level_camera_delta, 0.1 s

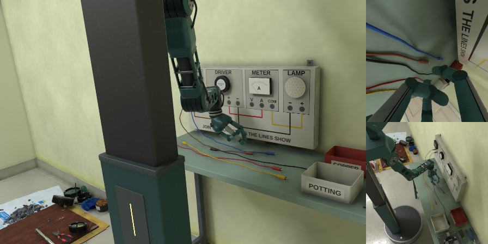R 210 461 1275, 64 70 -33, 62 -72 -32, 32, tips 0 29 107, 18 11 152, -19 11 153. Base. Camera 1357, -2 26 96, 100 9 0

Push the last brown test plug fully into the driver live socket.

R501499502500504500499t500500499i499500500m500500500 B500500500
